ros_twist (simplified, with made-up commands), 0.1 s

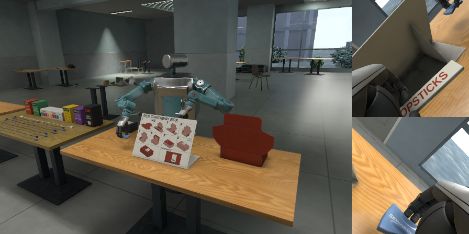R 622 -207 853, 0 0 -100, 98 -21 0, 34, tips 15 21 124, 21 70 126, 4 70 125. L 457 194 917, -1 0 -100, -94 34 1, 10, tips 18 -28 107, 18 -63 108, 6 -45 62. Base. Camera 1954 684 1451, -90 -33 -29, -33 94 -3

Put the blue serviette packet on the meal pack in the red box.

right_twist: {linear: {x: -0.132, y: 0.015, z: 0.118}, angular: {x: 0.00, y: -0.01, z: 0.49}}
right_gripper: {position: 0.032}
right_thumb: {thumb_x: 0.000, thumb_y: 0.000, thumb_z: 0.000}
right_index: {index_x: 0.000, index_y: 0.000, index_z: 0.000}
right_middle: {middle_x: 0.000, middle_y: 0.000, middle_z: 0.000}
left_twist: {linear: {x: 0.000, y: 0.000, z: 0.000}, angular: {x: 0.00, y: 0.00, z: 0.00}}
left_gripper: {position: 0.000}
left_thumb: {thumb_x: 0.000, thumb_y: 0.000, thumb_z: 0.000}
left_index: {index_x: 0.000, index_y: 0.000, index_z: 0.000}
left_middle: {middle_x: 0.000, middle_y: 0.000, middle_z: 0.000}
cmd_vel: {linear: {x: 0.000, y: 0.000}, angular: {z: 0.00}}
